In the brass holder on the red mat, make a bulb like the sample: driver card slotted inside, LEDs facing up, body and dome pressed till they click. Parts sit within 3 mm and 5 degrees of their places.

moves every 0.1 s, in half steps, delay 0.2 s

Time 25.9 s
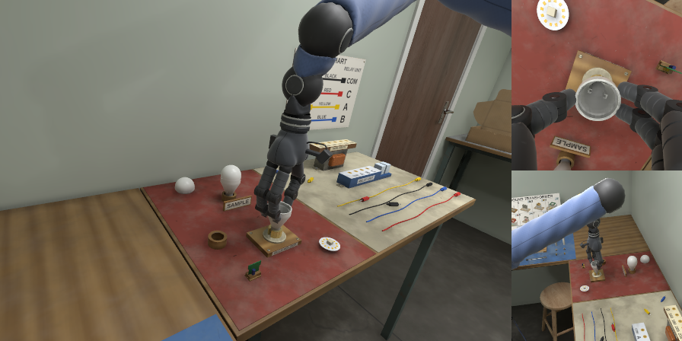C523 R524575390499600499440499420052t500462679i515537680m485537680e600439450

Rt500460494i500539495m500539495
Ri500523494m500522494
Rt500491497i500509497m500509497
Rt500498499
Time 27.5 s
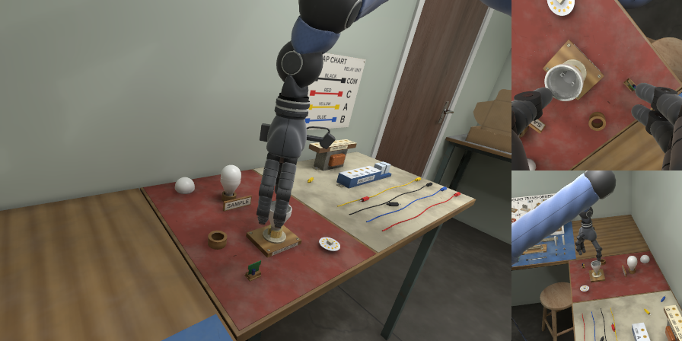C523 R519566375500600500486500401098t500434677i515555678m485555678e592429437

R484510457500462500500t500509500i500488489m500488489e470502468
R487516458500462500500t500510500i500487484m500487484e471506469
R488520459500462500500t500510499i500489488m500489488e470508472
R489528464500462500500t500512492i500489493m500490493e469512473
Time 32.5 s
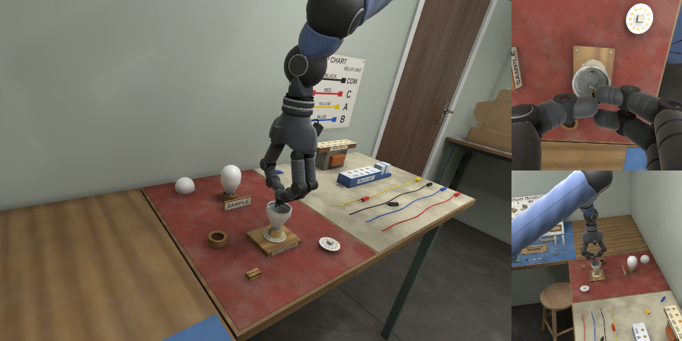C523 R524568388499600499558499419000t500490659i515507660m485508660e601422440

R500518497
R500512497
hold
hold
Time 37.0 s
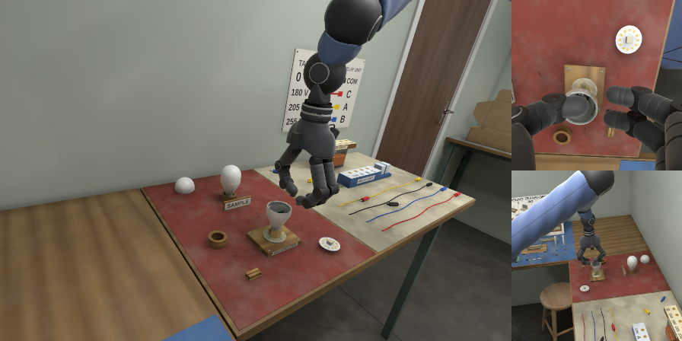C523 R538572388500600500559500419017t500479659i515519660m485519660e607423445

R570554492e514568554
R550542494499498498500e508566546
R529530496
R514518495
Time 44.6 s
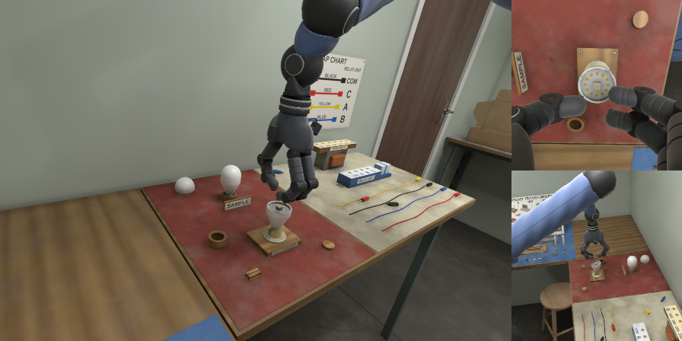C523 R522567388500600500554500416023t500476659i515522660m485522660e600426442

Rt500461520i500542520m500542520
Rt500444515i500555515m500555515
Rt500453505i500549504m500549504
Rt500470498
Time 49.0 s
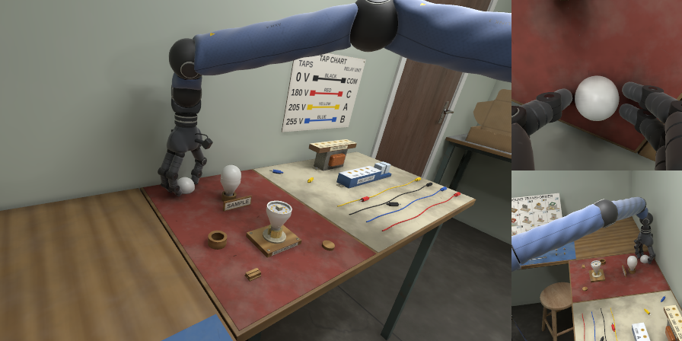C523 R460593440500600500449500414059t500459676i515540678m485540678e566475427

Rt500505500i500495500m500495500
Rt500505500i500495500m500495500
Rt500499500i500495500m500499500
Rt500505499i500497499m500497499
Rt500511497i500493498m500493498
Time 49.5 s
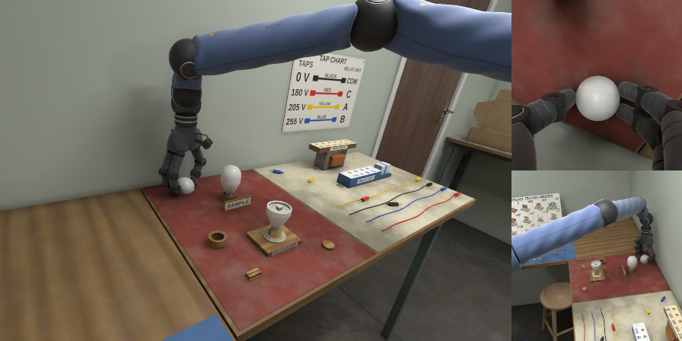C523 R460593440500600500449500414050t500462677i515534678m485535678e566475427

Rt500517496i500490498m500489498
Rt500515496i500490498
Rt500515496i500488497m500488497
Rm500488497
hold
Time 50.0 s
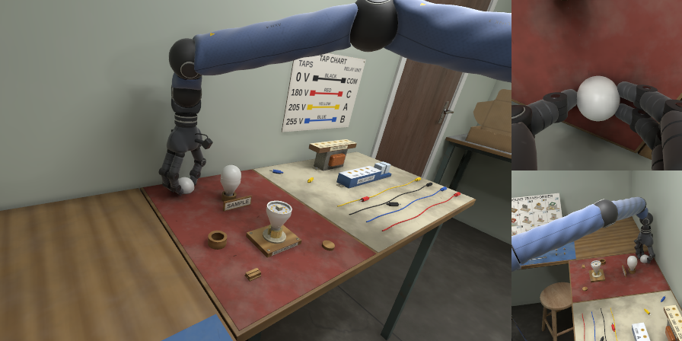C523 R460593440500600500449500414046t500466676i515534678m485534678e566475427

R500494497
R502476496
R505452494
R517426486
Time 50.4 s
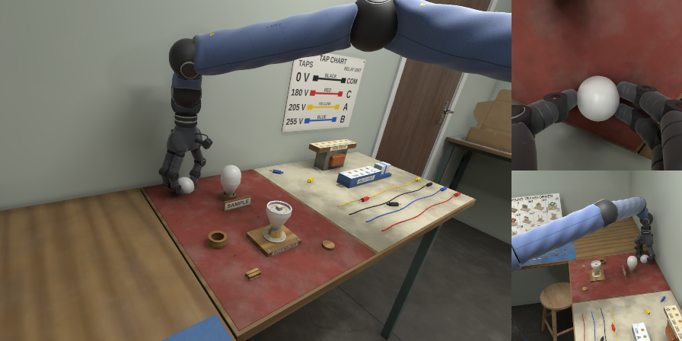C523 R460593440500600500449500414045t500466676i515534678m485534678e566474427

R531412475
R548408461
R563418450e547434535
R573432443e550440536
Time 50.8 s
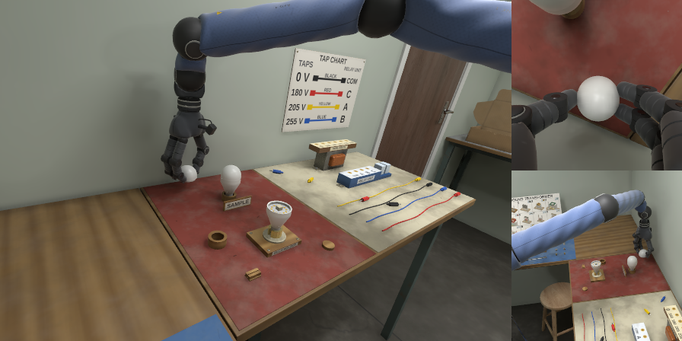C523 R464577436499600501449500414045t500466676i515534678m485534678e573461433

R578444437e551452537
R582456432e548464537
R587462428e547468535
R589470429
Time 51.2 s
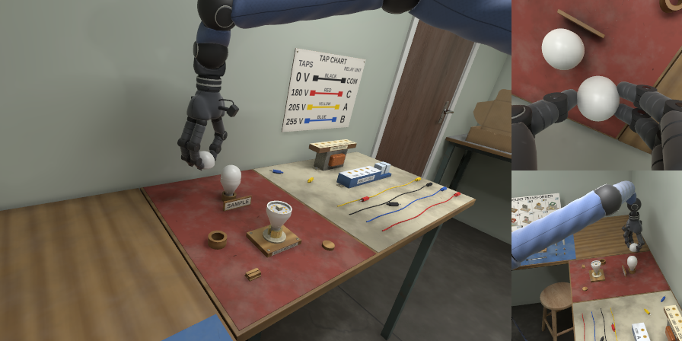C523 R481563423499600501449500414045t500466676i515534678m485534678e586448442

R591476428e543464523
R590486426e539454509
R591490425e534466510
R591500425e531490520
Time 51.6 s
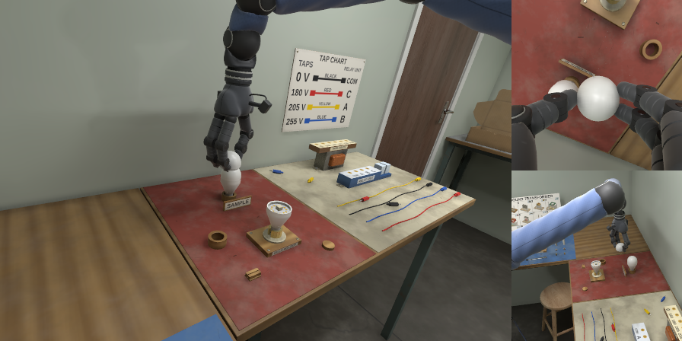C523 R497559410499600501449500414045t500466676i515534678m485534678e596439448

R589510429e523504523
R581524435e514514520
R568534444e506522515
R545538460
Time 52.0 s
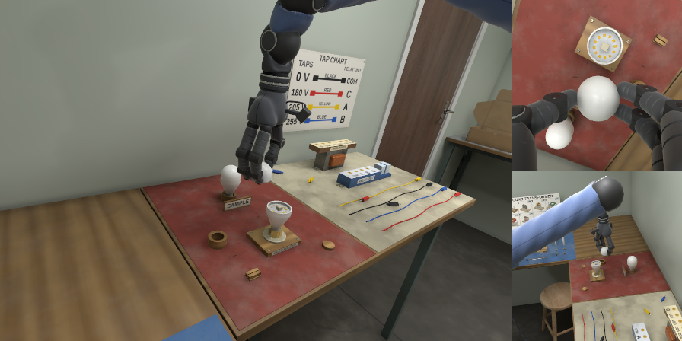C523 R518560395499600501449500414045t500466676i515533678m485534678e602437451

R524532478
R509522491
R504514495
R502506496
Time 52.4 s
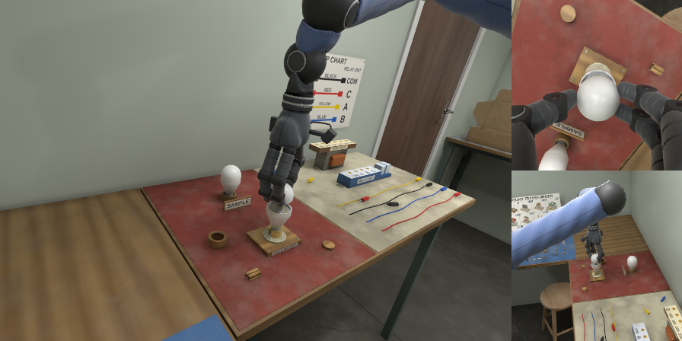C523 R524567389500600500449500414046t500466676i515534678m485534678e602442453

hold
R500498497
hold
hold
R499504498
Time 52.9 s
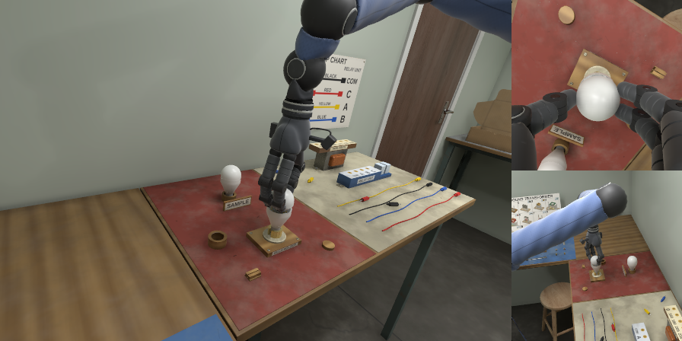C523 R524568389500600500449500414046t500465676i515534678m485534678e601442453

R500510500
R502512499
R500510497
hold
R500500497
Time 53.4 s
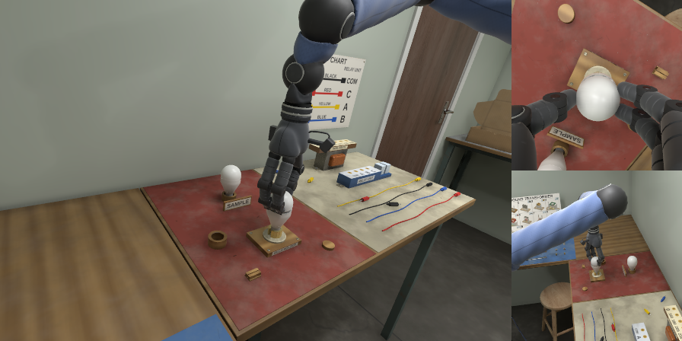C523 R524571390500600500449500414046t500465676i515534678m485534678e601444453

hold
hold
R500504497
R500512497
R500516497
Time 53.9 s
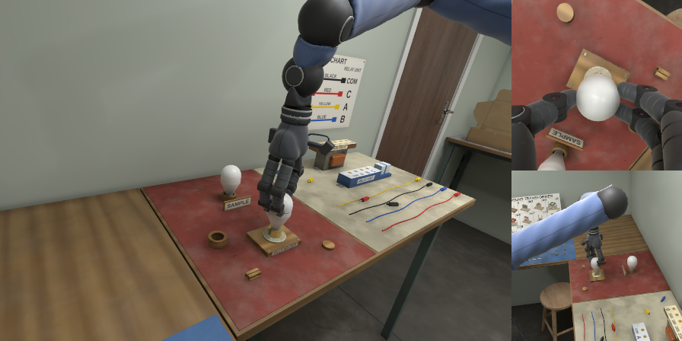C523 R524571390500600500449500414046t500465676i515534678m485534678e601445454

R500518497
R500518497
hold
R500506497
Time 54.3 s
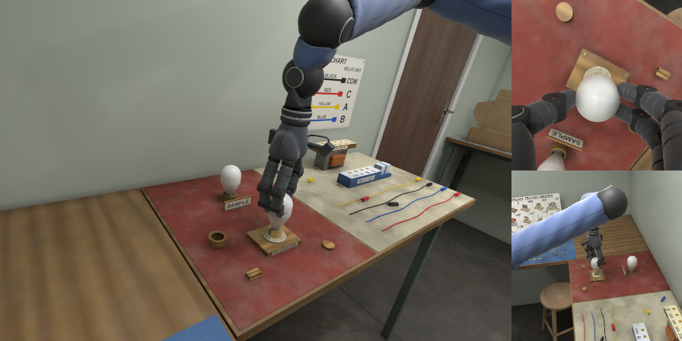C523 R524572390500600500449500414047t500464676i515533677m485533677e600445454

R500498497
R500494497e502494499
R500490497
hold
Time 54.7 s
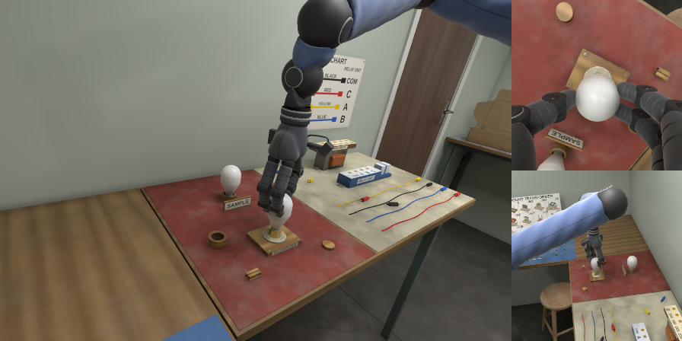C523 R524572390500600500449500414047t500464676i515534677m485534677e600445453

hold
Rt500508498i500494499m500494499
Rt500500499i500499500m500499500
Rt500498500i500501500m500501500
Rt500498500i500503500m500503500
Rt500497500i500504500m500504500
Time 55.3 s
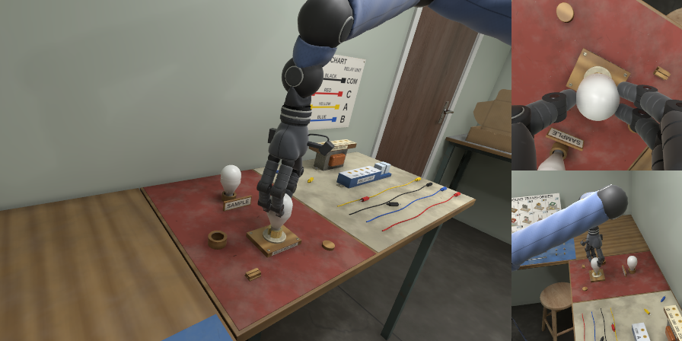C523 R524571390500600500449500414049t500463676i515535678m485535678e601444453

Rt500495500i500506500m500506500
hold
hold
hold
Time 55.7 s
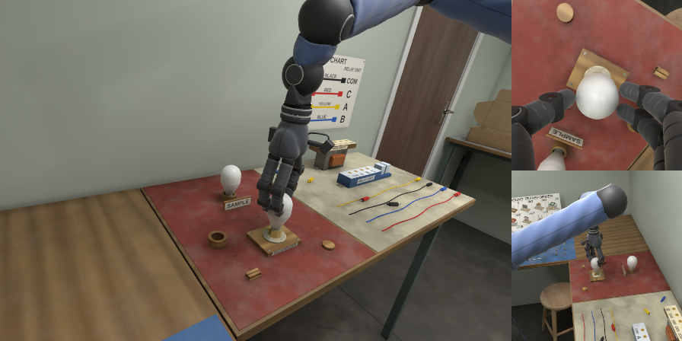C523 R524571390500600500449500414058t500459676i515539678m485539678e601444453

hold
R502488496t500491500i500509500m500509500
R500468497t500483500i500517500m500517500
R500444497t500480500i500520500m500520500
R502426496
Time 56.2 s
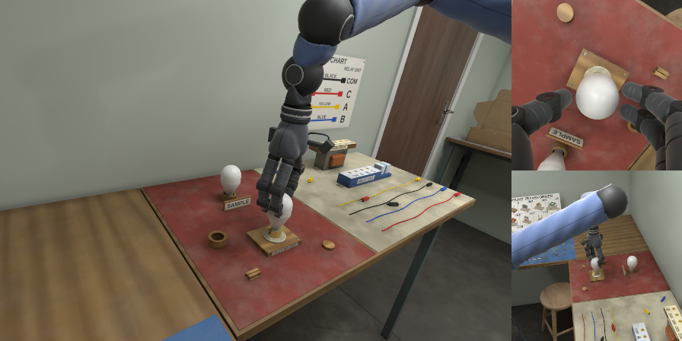C523 R524570389500600500449500414070t500453676i515545678m485545678e601442453

R507416490e523452491
R512416479e522448487
R517430473
R520452469
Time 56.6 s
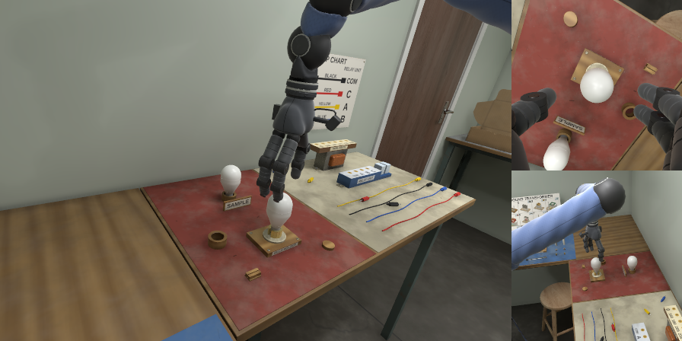C523 R525554388500600500449500414103t500436676i515562678m485562678e606432451

R515474477
R508490487
hold
hold
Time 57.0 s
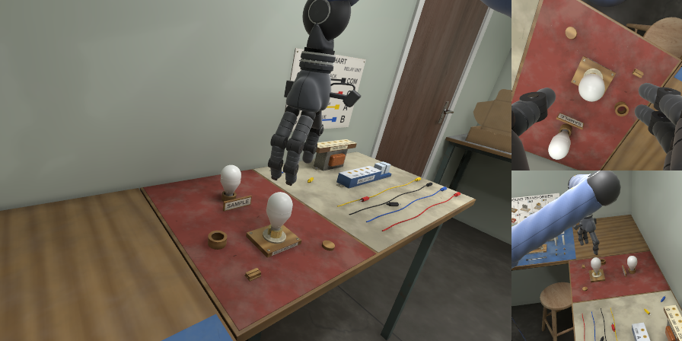C523 R528546384500600500449500414104t500436676i515562678m485562678e608429450

hold
hold
hold
hold
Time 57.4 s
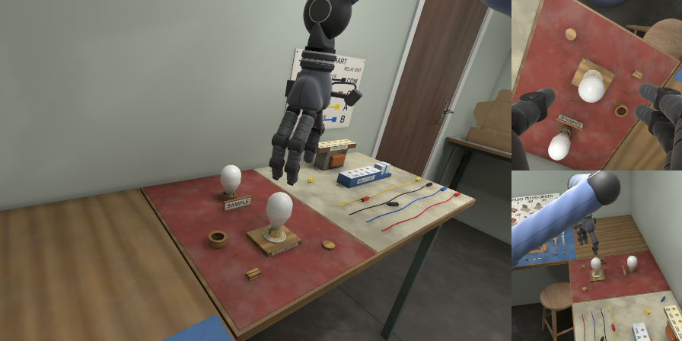C523 R528546383500600500449500414104t500436676i515562678m485562678e608429450

hold
hold
hold
hold
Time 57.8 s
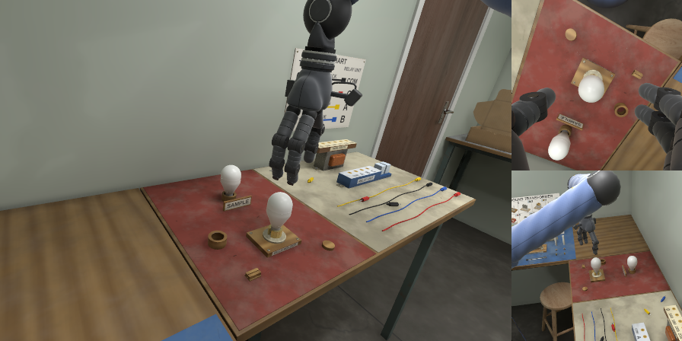C523 R528546383500600500449500414104t500436676i515562678m485562678e608429450

hold
hold
hold
hold
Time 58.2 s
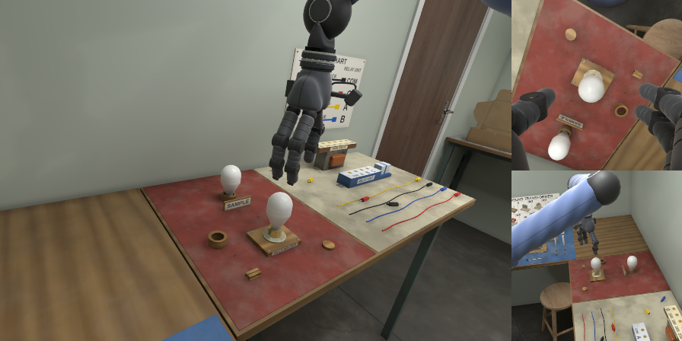C523 R528546383500600500449500414104t500436676i515562678m485562678e608429450

done
